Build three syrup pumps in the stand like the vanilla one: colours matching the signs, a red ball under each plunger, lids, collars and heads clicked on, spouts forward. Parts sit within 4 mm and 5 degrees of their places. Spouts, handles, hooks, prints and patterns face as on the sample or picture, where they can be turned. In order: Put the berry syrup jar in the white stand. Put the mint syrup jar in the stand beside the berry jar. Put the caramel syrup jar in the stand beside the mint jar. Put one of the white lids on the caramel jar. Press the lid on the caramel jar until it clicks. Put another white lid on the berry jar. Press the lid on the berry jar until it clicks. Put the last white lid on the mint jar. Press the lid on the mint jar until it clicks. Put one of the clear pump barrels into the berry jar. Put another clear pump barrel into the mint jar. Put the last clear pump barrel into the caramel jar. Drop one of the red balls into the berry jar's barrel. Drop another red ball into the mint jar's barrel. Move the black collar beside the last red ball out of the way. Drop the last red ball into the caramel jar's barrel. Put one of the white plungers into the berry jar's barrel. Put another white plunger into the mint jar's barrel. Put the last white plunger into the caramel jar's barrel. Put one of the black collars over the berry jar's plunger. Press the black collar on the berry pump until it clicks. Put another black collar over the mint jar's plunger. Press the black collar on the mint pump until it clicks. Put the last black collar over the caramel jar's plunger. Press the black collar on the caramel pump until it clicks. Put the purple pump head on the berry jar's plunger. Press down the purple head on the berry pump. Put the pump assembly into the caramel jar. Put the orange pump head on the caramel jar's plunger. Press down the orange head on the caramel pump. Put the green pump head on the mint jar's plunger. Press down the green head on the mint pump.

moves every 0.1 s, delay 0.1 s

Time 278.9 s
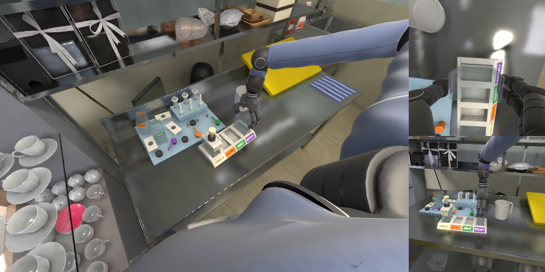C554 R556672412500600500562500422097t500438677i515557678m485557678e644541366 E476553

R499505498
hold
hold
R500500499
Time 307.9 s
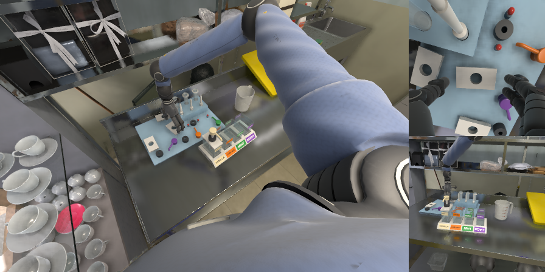C554 R449686415500600500572500431116t500430676i515569679m485568678e543545402 E476553

R499517499
R500515499
R500509498
R499506498
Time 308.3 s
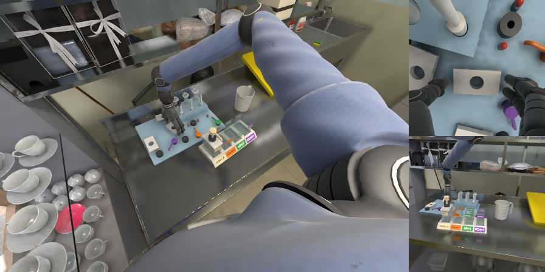C554 R448693415500600500572500431116t500430676i515569679m485568678e541549402 E476553

R499505498
hold
hold
Rt500509500i500497500m500496500
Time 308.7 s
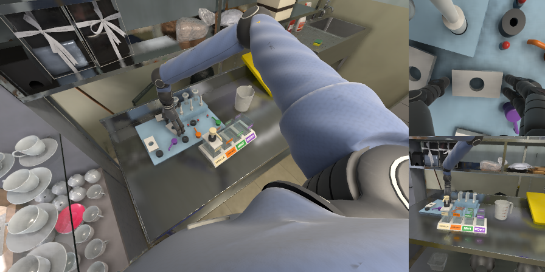C554 R448695415500600500572500431117t500430676i515569678m485568678e540551403 E476553

R500500498i500496500
Ri500495500m500495500
Rt500502500i500495500m500495500
Ri500495500m500495500
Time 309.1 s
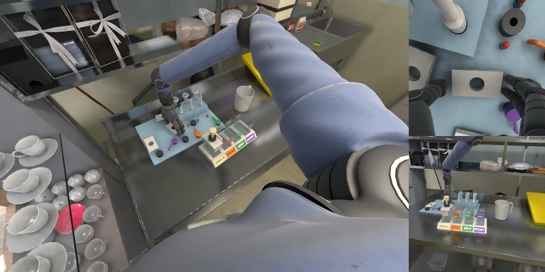C554 R448695415500600500573499431108t500437676i515568678m485567678e540551402 E476553

Ri500494500m500494500
Rt500501500m500494500
Rt500502500i500494500m500494500
Ri500494501m500494501
Ri500493501m500493501
Rt500497501m500498501
Rt500497500
hold
Rm500499500
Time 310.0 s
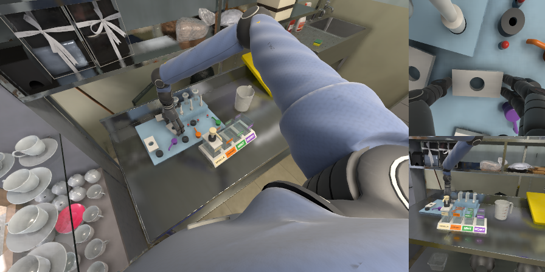C554 R448694415500600499572499431105t500435677i515563678m485562678e540551403 E476553

Ri500495500
Ri500499500m500499500
Rt500504500i500497500m500497500
Rt500508501i500495501m500494501
Rt500510501i500493501m500492501
hold
Ri500492500
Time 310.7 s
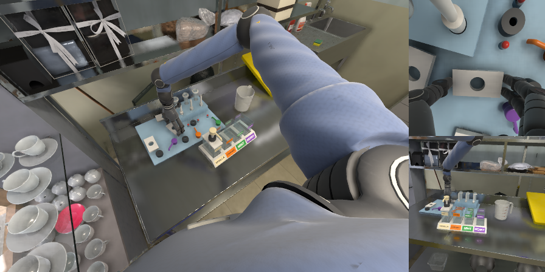C554 R448694415500600499572499431101t500439677i515562678m485563678e540551403 E476553

R500499499
Rm500492500
Rm500492500
hold
hold
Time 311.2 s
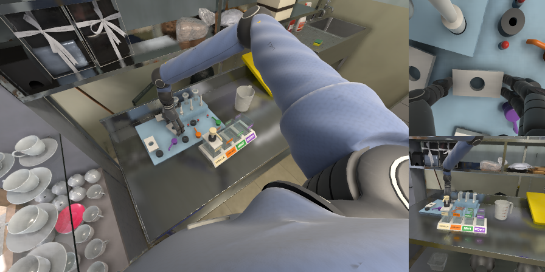C554 R448694415500600500572500431100t500439677i515561678m485562678e540551403 E476553

R499496499
R499492499
R500481499
R501469498
R502455497
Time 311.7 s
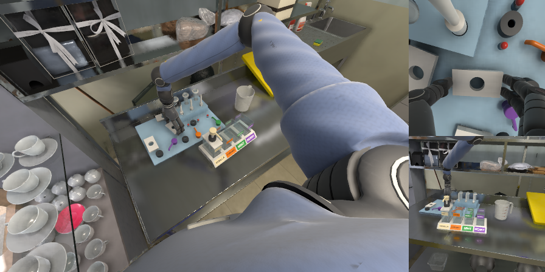C554 R449691415500600500572500431100t500439677i515561678m485561678e542549402 E476553

R503446497e509466498
R507442496e512463497
R511443494
R516446493
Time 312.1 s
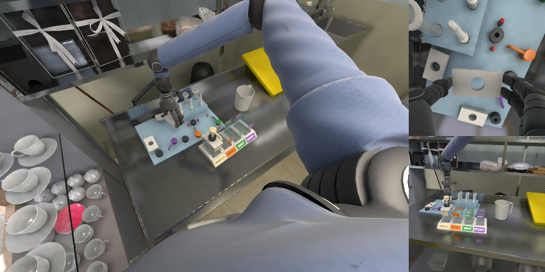C554 R450670414499600501572501431100t500439677i515561678m485561678e547534402 E476553

R520451491499501499500
R524455489499502499500
R527460488500502499500
R532467486500502499500e535482493
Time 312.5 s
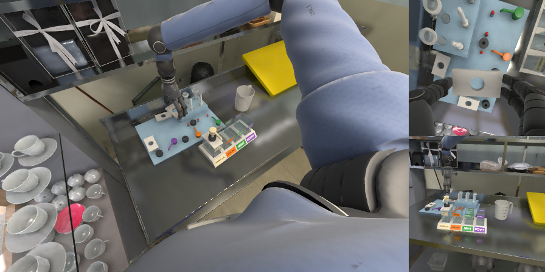C554 R458650411500600501571501430100t500439677i515561678m485561678e559522400 E476553

R536472485499502499500e538483491
R541478483499502500500
R544483482499502500500
R548487480500503499500
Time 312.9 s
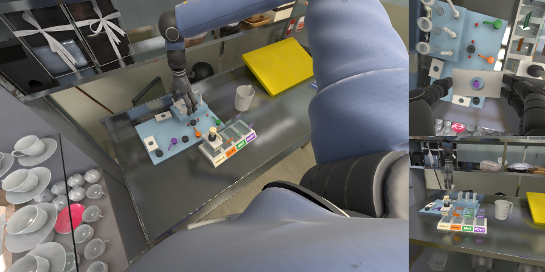C554 R473638406499600501569501428100t500439677i515561678m485561678e576515396 E476553

R551491479500503499500
R552493478499502499500e553501483
R553495478499502499500e552503481
R551500479499503499500e552507480
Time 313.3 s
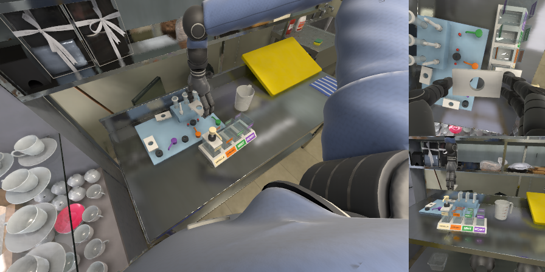C554 R494634398499600501567501426100t500439677i515561678m485561678e597515390 E476553

R548506480e549513480
R542513483499502499500e542516482
R536519485500502499500e534519485
R528527488500502499500e527519489
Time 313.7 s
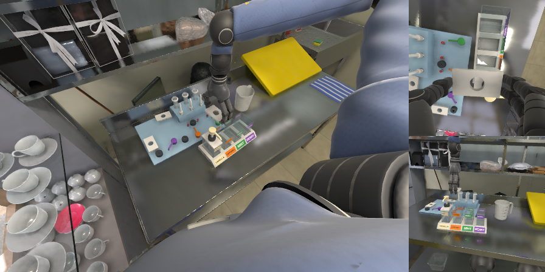C554 R514637391499600500564501423100t500439677i515561678m485561678e616519382 E476553

R520533491
R512536494500501500500
R505534497500501500500
R502526498
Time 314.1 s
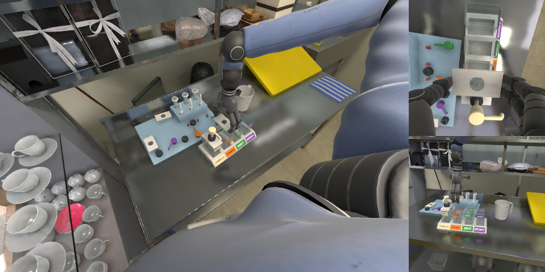C554 R523650387500600500563500422100t500439677i515561678m485561678e624527380 E476553

R500515498
R500506498
hold
hold
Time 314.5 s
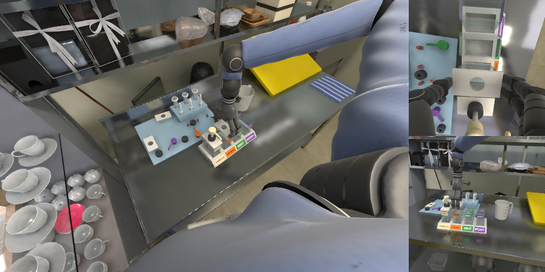C554 R524659387500600500562500422100t500439677i515561678m485561678e623531381 E476553

hold
hold
hold
R499499498
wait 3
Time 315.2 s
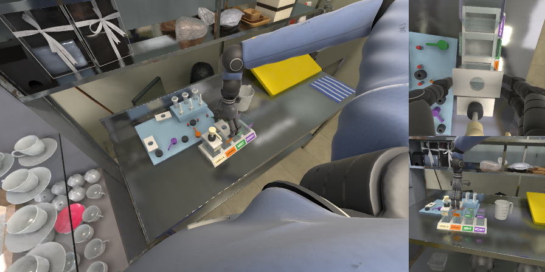C554 R524659387500600500562500422100t500439677i515561678m485561678e623531381 E476553

R499503499e500500500
R499508499
R499511498
R499512498
R499510498
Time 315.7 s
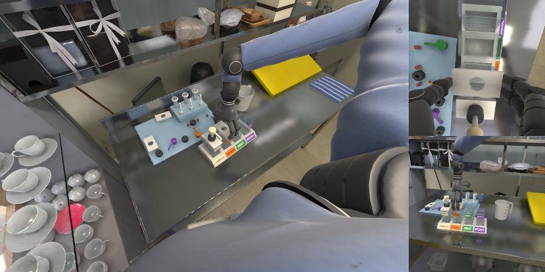C554 R524662387500600500562500422100t500439677i515561678m485561678e622532382 E476553

R499507499
R499505499
R500504498
hold
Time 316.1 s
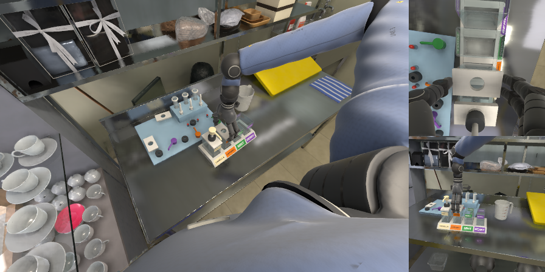C554 R524666387500600500562500422100t500439677i515561678m485561678e621534382 E476553

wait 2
Rt500504500i500497500m500497500
R499499498t500499500i500500501m500500501
R499498498t500498500i500502500m500502500
R500497499t500497500i500503500m500503500
R500491499t500497500i500503500m500503500
